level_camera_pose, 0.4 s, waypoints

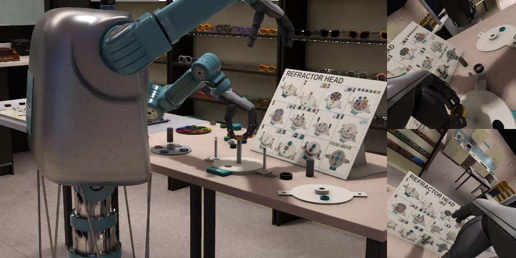R 219 110 1717, 0 100 0, 94 0 33, 96, tips 15 -12 123, 21 106 124, 4 106 125. L 140 377 1703, 0 100 0, -100 0 2, 22, tips 16 -22 125, 24 -60 126, 6 -60 125. Base. Camera 1340, 0 21 98, 100 0 0
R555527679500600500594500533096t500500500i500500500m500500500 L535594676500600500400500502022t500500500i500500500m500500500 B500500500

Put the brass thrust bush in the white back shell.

L535598676501600500400501502008t501486497i499506498m501505498
